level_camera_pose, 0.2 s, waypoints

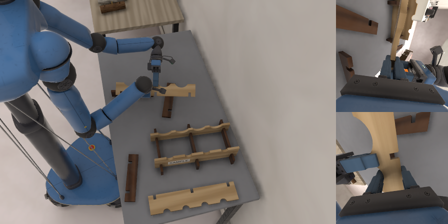R -87 1232 929, 1 87 49, -2 49 -87, 49. L -41 1221 962, -2 49 -87, 0 -87 -49, 12. Base. Camera 1383, 2 84 54, 100 -2 0
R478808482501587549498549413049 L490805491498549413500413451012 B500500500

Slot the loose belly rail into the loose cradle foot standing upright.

R478808482501587550498550413061 L490805491498549413499413451000
